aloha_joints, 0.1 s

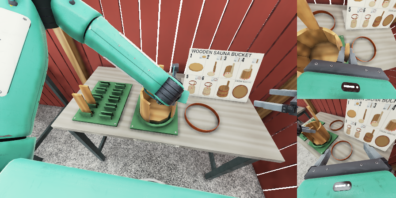R joints 122 101 -115 127 -74 43 -19, 495 -388 1064, 64 55 -53, 64 -77 -1, 110. L joints 121 9 -121 121 -127 56 113, 527 -64 993, 64 -26 -72, -32 -95 5, 13. Torso joints 599. Base. Camera 130 10 1390, 66 10 -74, 15 -99 0
[2.114, 0.150, -2.115, 2.116, -2.212, 0.983, 1.980, 0.11, 2.136, 1.768, -2.012, 2.208, -1.291, 0.754, -0.336, 1.00, 0.599, 0.000, 0.000, 0.000]

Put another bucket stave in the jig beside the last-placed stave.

[2.111, 0.155, -2.119, 2.117, -2.219, 0.981, 1.979, 0.00, 2.136, 1.768, -2.012, 2.208, -1.291, 0.755, -0.336, 1.00, 0.599, 0.000, 0.000, 0.000]
